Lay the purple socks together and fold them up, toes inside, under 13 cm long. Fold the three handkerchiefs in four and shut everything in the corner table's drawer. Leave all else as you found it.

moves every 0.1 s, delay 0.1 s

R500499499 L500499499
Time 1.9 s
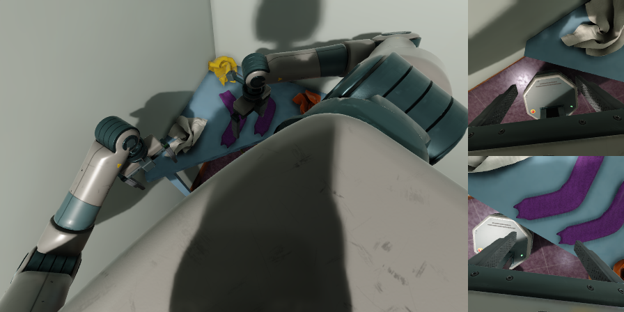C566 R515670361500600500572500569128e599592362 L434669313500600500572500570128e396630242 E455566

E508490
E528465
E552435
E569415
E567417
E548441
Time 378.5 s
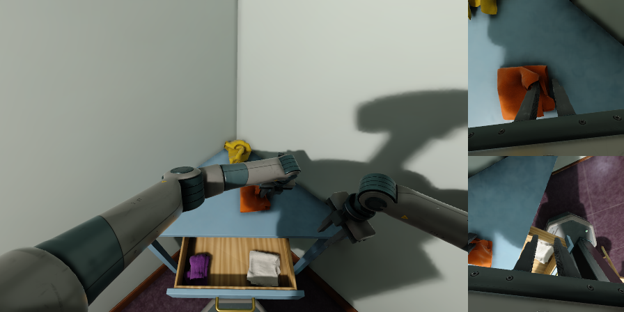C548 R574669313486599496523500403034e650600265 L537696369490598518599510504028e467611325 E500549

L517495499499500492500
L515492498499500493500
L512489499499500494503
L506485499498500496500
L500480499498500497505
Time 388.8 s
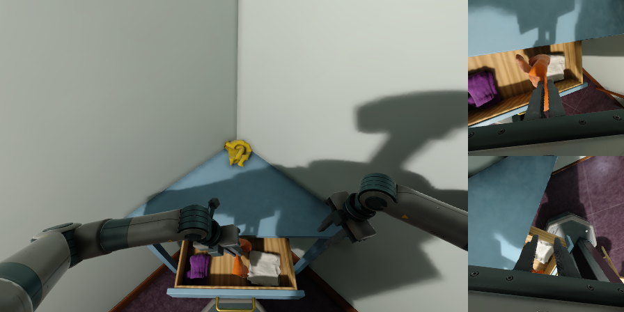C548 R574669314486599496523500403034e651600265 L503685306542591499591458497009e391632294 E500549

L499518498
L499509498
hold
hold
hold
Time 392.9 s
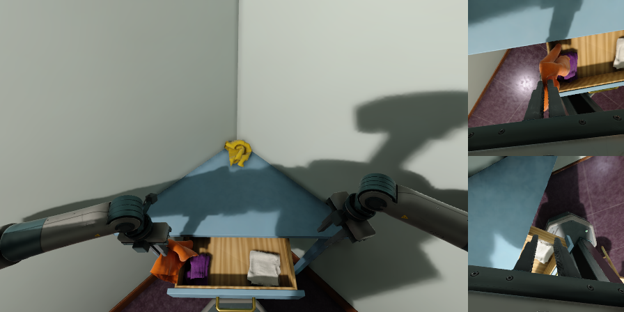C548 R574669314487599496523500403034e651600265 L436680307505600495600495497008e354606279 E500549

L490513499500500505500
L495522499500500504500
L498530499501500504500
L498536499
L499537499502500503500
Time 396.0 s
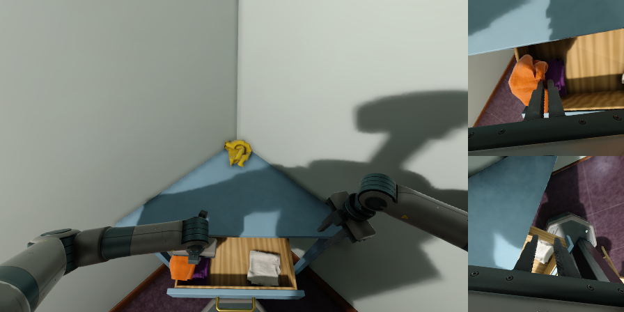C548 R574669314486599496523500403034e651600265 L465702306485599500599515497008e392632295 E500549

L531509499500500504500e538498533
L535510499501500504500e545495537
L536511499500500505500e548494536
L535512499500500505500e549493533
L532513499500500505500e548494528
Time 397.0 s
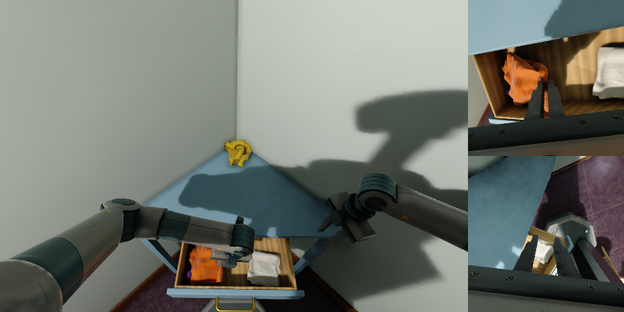C548 R574669314486599496523500403034e651600265 L489712305472596500596528497008e425630313 E500549

L524514498501500503500
L523513499501500502500
L522512499501500502500
L521511499
L520510499500500501500
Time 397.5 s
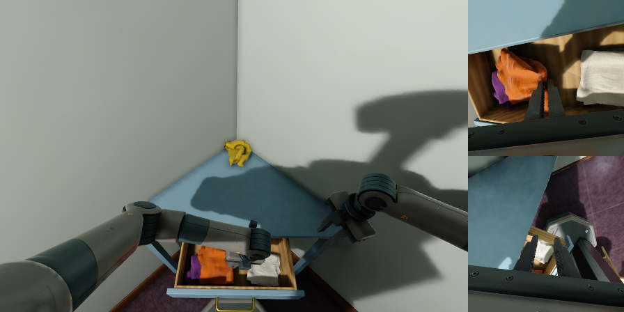C548 R574669314486599496523500403034e650600265 L498718305469595501595531498008e438633312 E500549

L519509499500500501500
L514507499
L510505499500500501500
L505503499
L503501499
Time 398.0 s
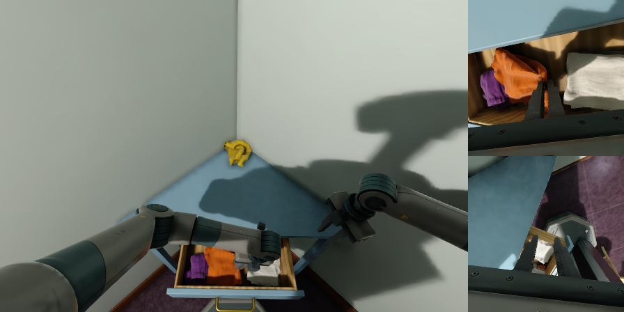C548 R574669314486599496523500403034e650600265 L504721305467594501594533497008e445634310 E500549

hold
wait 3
L502499499
L505499499500500499500
L507499499
L508499499500500498510
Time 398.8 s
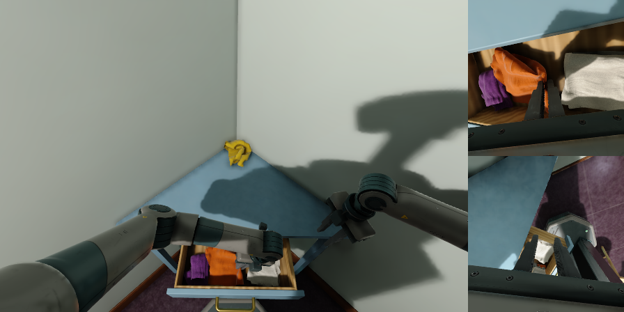C548 R574669314486599496523500403034e650600265 L505721305467595501595533497008e446634310 E500549

L506499499500500497507
L504498499500500497512
L502497500500500497500
L502496500500500496500
L505494500500500496500e495501499
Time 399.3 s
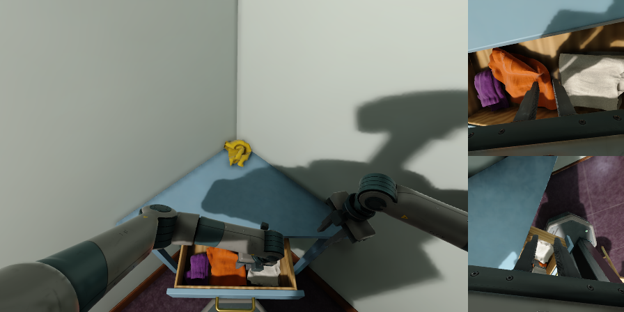C548 R574669314486599496523500403034e650600265 L508721305471596500596529497030e446633310 E500549

L509493499500500495500
L513490498500500494500
L514488499500500493500
L509484499500500493500
L502480500500500492500
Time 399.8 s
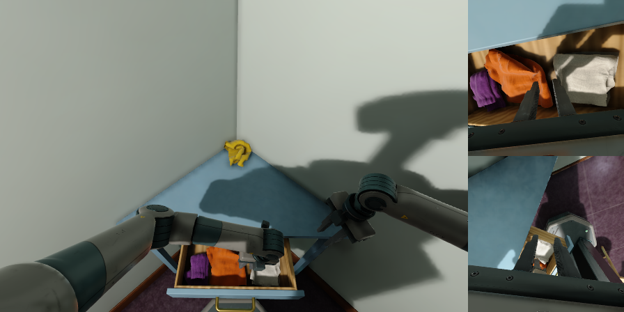C548 R574669314486599496523500403034e650600265 L512717305478597500597522497030e444633311 E500549

L495474500500500491500
L490469500500500490500
L487465500500500490500
L486464501500500490500
L485465501500500491500e465490506
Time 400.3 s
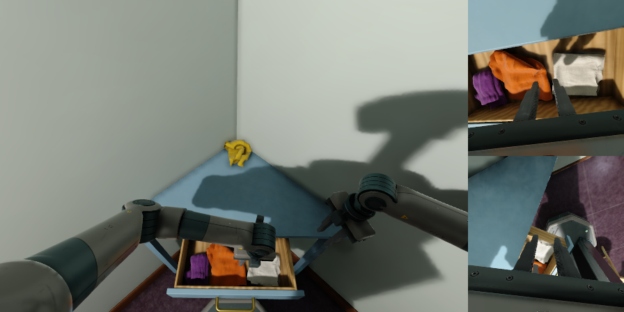C548 R574669314486599496523500403034e651600265 L510707305490599500599510497030e431630314 E500549

L486468501500500492500
L488473500500500494500
L491480500500500496500
L494488500
L497494499
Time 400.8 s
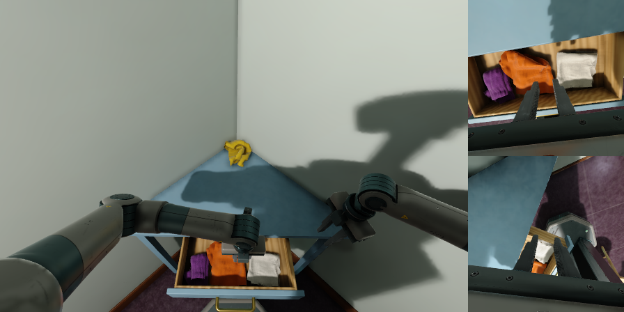C548 R574669314486599496523500403034e651600265 L505696306500600500600500497030e422627316 E500549

hold
hold
hold
L495501497
L489503494500500500503
L480508488
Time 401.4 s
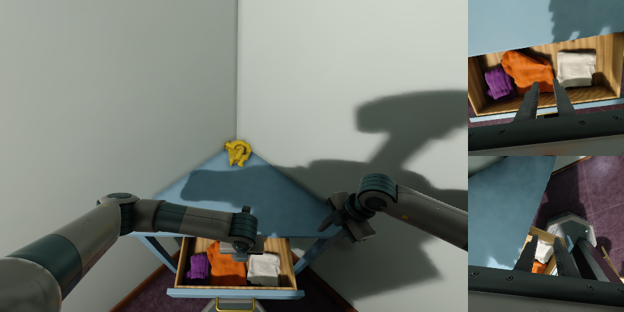C548 R574669314486599496523500403034e651600265 L505695305500600500600500497030e420627316 E500549

L472511484500500499503
L466515480
L462517478
L461520477
L463522478
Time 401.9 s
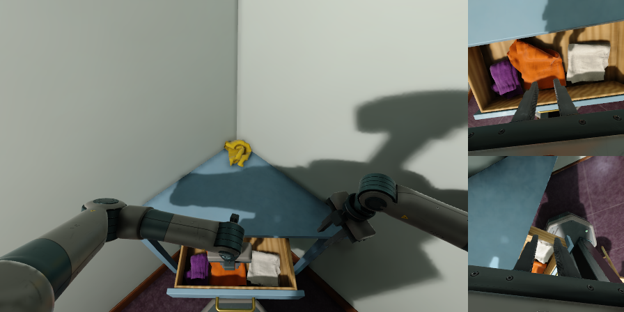C548 R574669314486599496523500403034e651600265 L493700299500600500600500497034e408628310 E500549

L470522482500500500503
L477523487e480505483
L486524492e489507486
L492525496e496507489
L497527497e501507491
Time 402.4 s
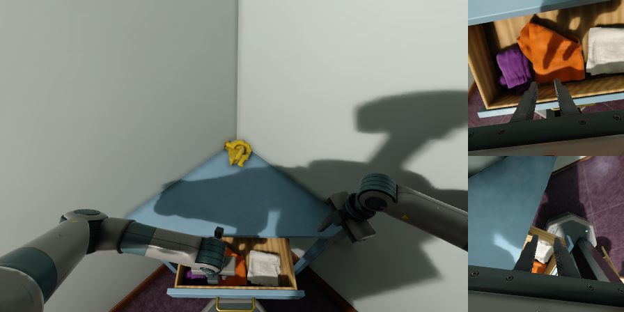C548 R574669314486599496523500403034e651600265 L484709294500600500600500497037e400630304 E500549

L498527499e503507492
L499524499500500500500
L499519499
L499512499
hold
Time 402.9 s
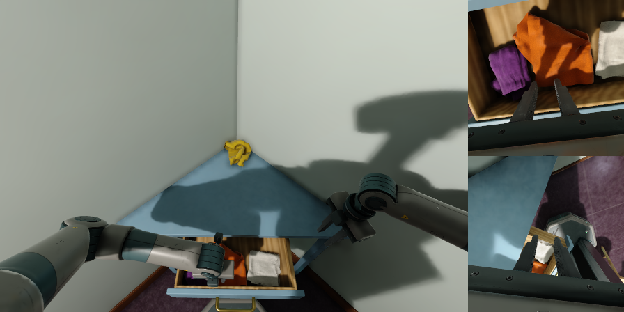C548 R574669314486599496523500403034e651600265 L483719293500600500600500497037e401632301 E500549

hold
hold
hold
L500501499
L500503499
L500507499
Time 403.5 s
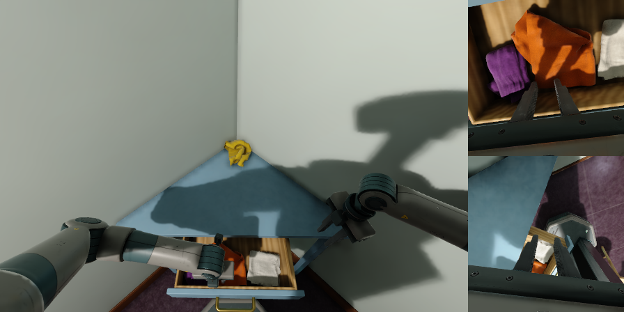C548 R574669314486599496523500403034e651600265 L483720293500600500600500497037e402633301 E500549

L499511499
L499513500
L499514500
L499511499
L499509499500500500497
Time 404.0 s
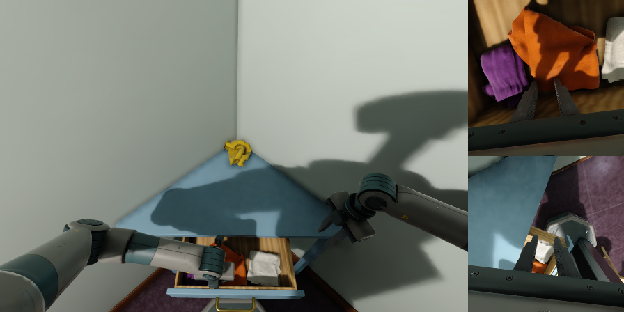C548 R574669314486599496523500403034e651600265 L483725294500600500600500497036e402634300 E500549

hold
hold
hold
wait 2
L497504499
L497502499500500501494
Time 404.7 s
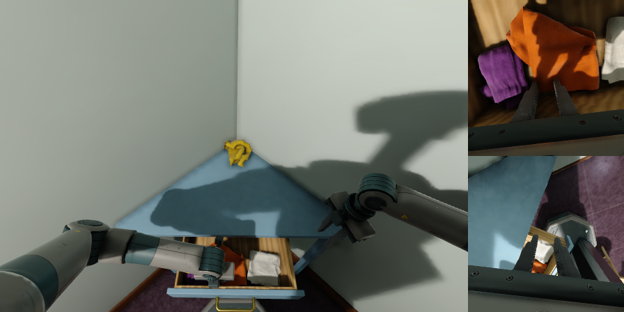C548 R574669314486599496523500403034e651600266 L484725294501600500600499497034e402634300 E500549

L498502499
hold
hold
L498502499500500501496
L499502499
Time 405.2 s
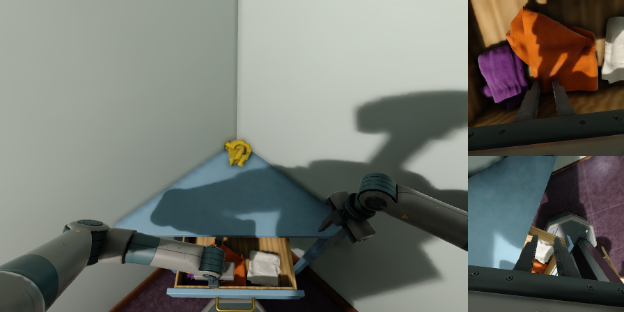C548 R574669314486599496523500403034e651600265 L484725294501600500600499497025e402634300 E500549

L499502499500500501496
hold
L499502499
L499502499500500501495
L500502499
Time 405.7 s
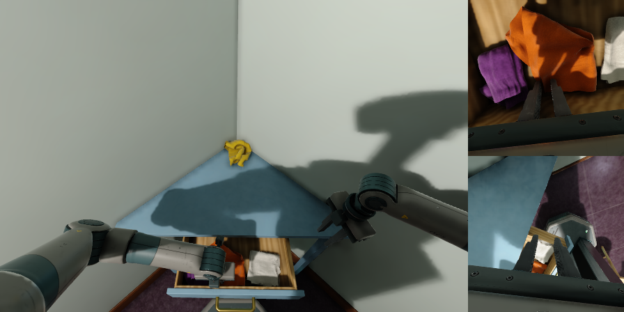C548 R574669314486599496523500403034e651600265 L484725294500600500600500497016e403634300 E500549

hold
L500502499500500500496
hold
hold
hold
L500502499500500501497
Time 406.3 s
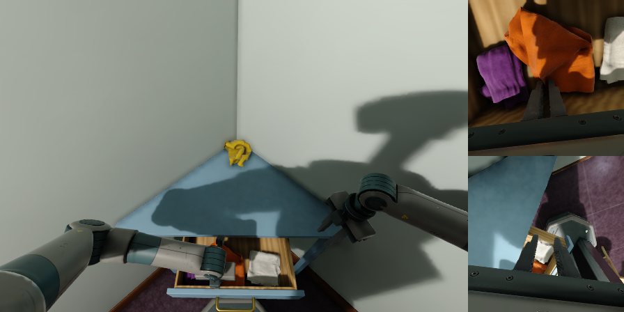C548 R574669314486599496523500403034e651600265 L485725294500600500600499497012e403634300 E500549

hold
hold
hold
L500502499501500500497
hold
